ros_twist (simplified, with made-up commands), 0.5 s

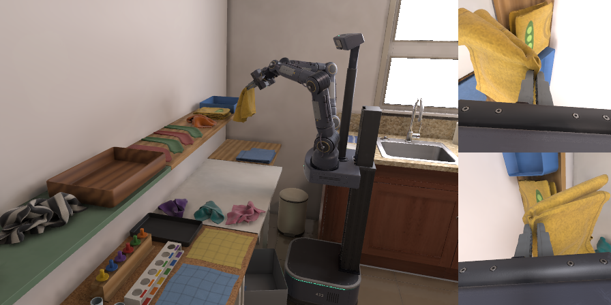R 534 -79 1377, 81 9 -58, -58 6 -81, 7. L 546 40 1377, 78 -26 -58, 58 -7 81, 3. Base. Camera 70 2009 1670, 27 -90 -33, -96 -29 1

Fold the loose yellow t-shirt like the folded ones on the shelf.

right_twist: {linear: {x: 0.103, y: -0.009, z: 0.111}, angular: {x: -0.02, y: -0.51, z: 0.21}}
right_gripper: {position: 0.006}
left_twist: {linear: {x: 0.076, y: -0.007, z: 0.112}, angular: {x: -0.03, y: -0.53, z: 0.21}}
left_gripper: {position: 0.000}
cmd_vel: {linear: {x: 0.000, y: 0.000}, angular: {z: 0.000}}
